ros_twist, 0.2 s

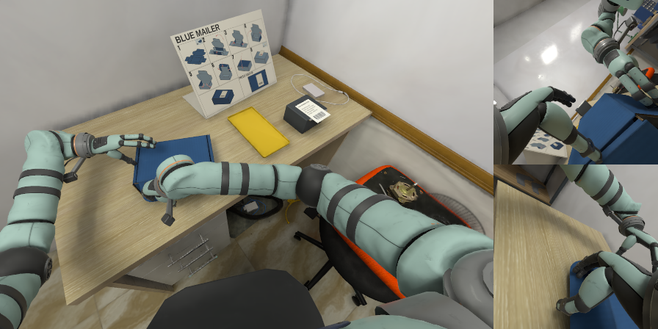R 415 151 51, 4 0 -100, 51 86 2, 51, tips 13 7 104, 18 72 105, 5 68 104. L 537 189 118, 2 -66 -75, -2 75 -66, 81, tips 12 11 103, 17 -89 104, 3 -90 105. Base. Head -12 47. Camera 141 -17 573, 55 -14 -82, -20 -98 3

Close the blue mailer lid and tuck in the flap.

right_twist: {linear: {x: -0.009, y: -0.006, z: -0.030}, angular: {x: 0.00, y: 0.00, z: 0.04}}
right_gripper: {position: 0.055}
right_thumb: {thumb_x: 0.000, thumb_y: 0.000, thumb_z: 0.000}
right_index: {index_x: 0.000, index_y: 0.000, index_z: 0.000}
right_middle: {middle_x: -0.005, middle_y: 0.010, middle_z: 0.005}
left_twist: {linear: {x: -0.002, y: -0.004, z: -0.002}, angular: {x: 0.00, y: 0.00, z: 0.00}}
left_gripper: {position: 0.081}
left_thumb: {thumb_x: 0.008, thumb_y: -0.005, thumb_z: 0.004}
left_index: {index_x: 0.000, index_y: 0.000, index_z: 0.000}
left_middle: {middle_x: 0.000, middle_y: 0.000, middle_z: 0.000}
cmd_vel: {linear: {x: 0.000, y: 0.000}, angular: {z: 0.00}}
head: {pan: 0.00, tilt: 0.00}
